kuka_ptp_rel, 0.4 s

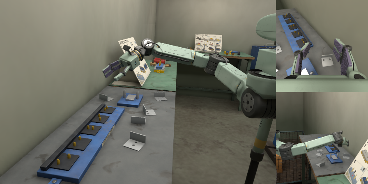R joints 87 99 -80 84 -37 57 -59, 793 -252 132, 66 58 -48, 70 -71 10, 72. Torso joints 579. Camera 660 678 364, 1 -95 -32, -100 -2 3

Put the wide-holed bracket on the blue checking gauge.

PTP_REL {A1 -13.36, A2 3.76, A3 -5.92, A4 -18.57, A5 -2.38, A6 15.22, A7 -2.77}
